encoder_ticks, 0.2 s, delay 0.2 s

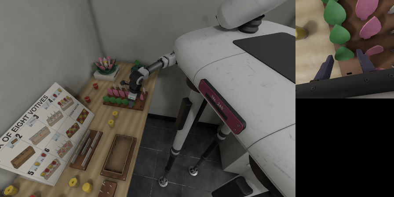R joints 13 84 -92 132 74 -86 58, 476 325 49, 10 18 -98, 88 -48 0, 57. Torso joints 665. Base. Camera -153 407 768, 65 -20 -74, -30 -95 0
2199,3003,998,3551,2888,1071,2705,57,665,0,0,2048

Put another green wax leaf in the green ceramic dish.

2198,2995,984,3547,2872,1076,2705,43,665,0,0,2048
